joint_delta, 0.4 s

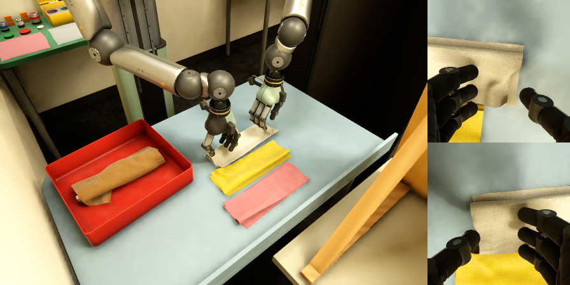R joints 11 -5 -23 77 -27 -90 -42, 470 -21 49, -1 0 -100, -5 100 0, 40, tips 0 -30 145, 23 29 147, 0 28 147, -23 29 147. L joints 63 35 -105 86 -55 -18 51, 464 188 52, 0 -5 -100, -6 100 -5, 45, tips 0 32 145, 23 -30 146, 0 -30 147, -23 -30 147. Torso joints 918. Base. Camera 984 -413 714, -58 41 -70, 60 80 -2

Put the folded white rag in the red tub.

R503502498492502507501502t500499501i500500500m500501500r500501500 L497496499495503500498497t500499501i500502500m500502500r500502500 B500500500
